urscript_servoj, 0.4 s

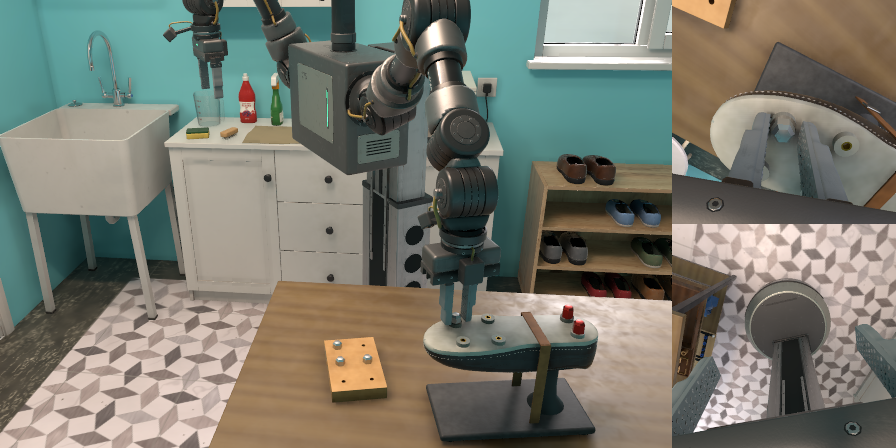R joints 158 7 -122 113 -40 54 -159, 382 -64 398, 0 0 -100, 0 -100 0, 110. L joints -19 133 -62 89 -3 41 7, 239 772 185, 0 0 -100, -99 17 0, 24. Torso joints 740. Camera 765 1437 726, -39 -82 -42, -90 44 -1
servoj([2.7659, 0.1303, -2.1378, 1.9763, -0.6921, 0.9451, -2.7737]) # right
rq_move(0) # right
servoj([-0.3297, 2.3155, -1.0796, 1.5447, -0.0531, 0.7179, 0.1206]) # left
rq_move(200) # left
set_torso([0.740])

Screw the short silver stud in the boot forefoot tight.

servoj([2.7677, 0.1309, -2.1378, 1.9757, -0.6927, 0.9471, -2.7746]) # right
servoj([-0.2316, 2.2785, -1.0139, 1.5422, -0.2569, 0.7091, 0.7198]) # left
rq_move(232) # left
